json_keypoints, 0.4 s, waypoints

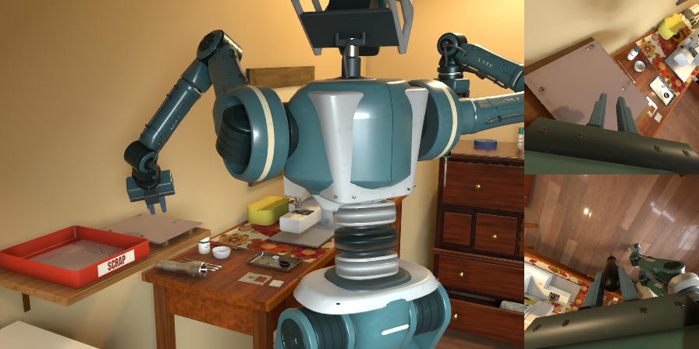R 213 -450 1205, 0 0 -100, -97 24 0, 25. L 475 291 1005, 56 -30 -77, -31 -94 14, 19. Base. Camera -865 632 1382, 88 -42 -21, -44 -90 -2
{"right": {"points": [213.1, -450.0, 1324.7, 234.5, -455.7, 1204.6, 190.5, -444.9, 1204.8]}, "left": {"points": [407.6, 326.6, 1097.7, 468.8, 272.8, 1007.5, 480.6, 309.0, 1002.1]}, "base": [0.0, 0.0, 0.000]}

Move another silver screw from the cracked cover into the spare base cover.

{"right": {"points": [213.2, -449.7, 1324.9, 222.5, -452.5, 1204.9, 202.8, -447.7, 1205.0]}, "left": {"points": [375.0, 355.3, 1104.1, 443.2, 321.0, 1009.5, 438.7, 358.2, 1000.6]}, "base": [0.1, -0.1, 0.000]}
